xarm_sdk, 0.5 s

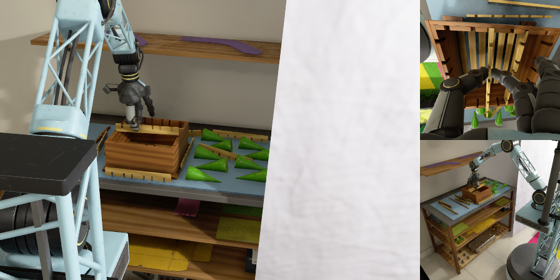R 834 34 157, 12 -6 -99, 99 -4 12, 0, tips 0 -14 175, 30 95 176, 0 9 177, -30 95 176. Base. Camera -562 -349 781, 90 7 -43, 10 -99 4
arm.set_servo_cartesian([833.6, 33.7, 156.9, 172.9, 3.3, 87.1])
arm.set_gripper_position(0)
arm.move_thumb(0.0, -13.6, 175.0)
arm.move_index(30.3, 95.3, 176.2)
arm.move_middle(0.0, 8.9, 177.4)
arm.move_ring(-30.3, 95.3, 176.2)
base.move(0.0, 0.0, 0.0)

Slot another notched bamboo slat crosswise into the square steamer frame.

arm.set_servo_cartesian([833.8, 31.8, 131.4, 172.7, 0.9, 87.2])
arm.move_thumb(0.0, -1.8, 170.1)
arm.move_index(30.3, 94.9, 176.3)
arm.move_middle(0.0, -9.8, 168.1)
arm.move_ring(-30.3, 94.9, 176.4)
